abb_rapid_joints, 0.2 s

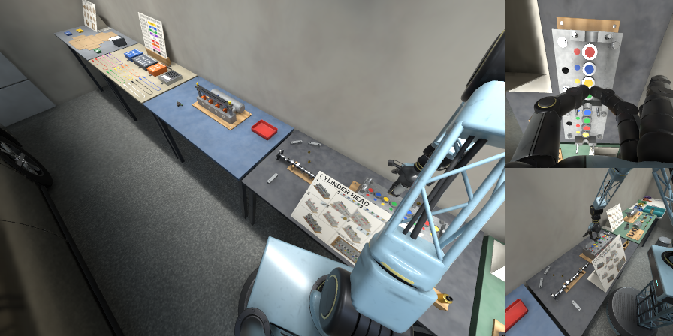R joints 6 36 -23 113 24 35 -23, 611 -246 188, 1 0 -100, 93 -36 1, 0, tips 0 -11 175, 30 112 168, 0 11 178, -30 111 167. Torso joints 637. Base. Camera 7 227 938, 54 20 -82, 35 -94 0
MoveAbsJ [5.6,36.1,-23.2,113.0,24.1,35.3,-23.4], vmax, fine, tool0;
g_MoveTo 0.0;
Set_thumb [0.0,-10.6,175.1];
Set_index [30.3,111.8,167.5];
Set_middle [0.0,11.4,177.8];
Set_ring [-30.3,110.9,167.4];
Set_torso [637.0];
Set_base [0.0,0.0,0.0];

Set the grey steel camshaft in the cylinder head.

MoveAbsJ [0.6,34.8,-23.7,114.1,23.3,35.6,-18.5], vmax, fine, tool0;
g_MoveTo 46.3;
Set_thumb [0.0,-37.6,176.1];
Set_index [30.3,122.9,158.5];
Set_middle [0.0,37.3,178.8];
Set_ring [-30.3,122.9,158.4];
Set_base [-0.1,0.0,0.0];
